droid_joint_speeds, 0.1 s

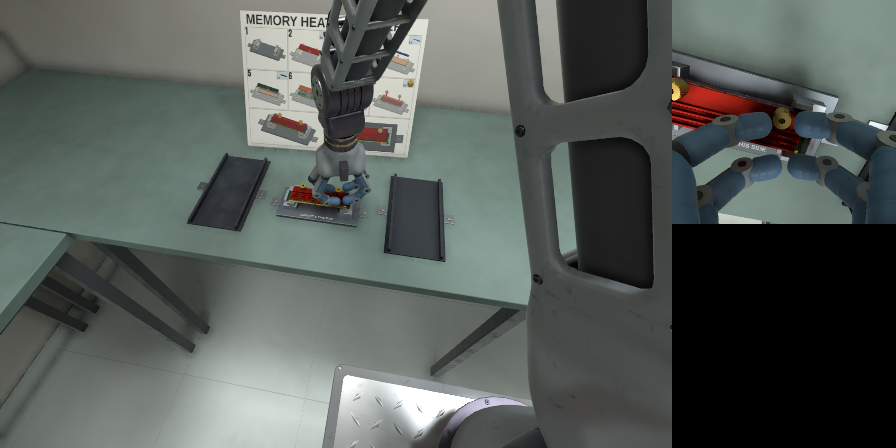R joints -32 35 113 0 32 105, 703 270 40, 0 0 -100, 30 -95 0, 15, tips 19 -16 131, 18 15 131, -18 10 131, -18 -10 131. Torso joints 435. Camera 272 203 546, 58 10 -81, 17 -98 0

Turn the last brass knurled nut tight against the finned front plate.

[0.07, -0.01, 0.03, -0.05, -0.06, -2.26, 0.87, 0.000, 0.000, 0.000, 0.000, 0.000, 0.000, 0.000, 0.000, 0.000, 0.000, 0.000, 0.000, 0.000]
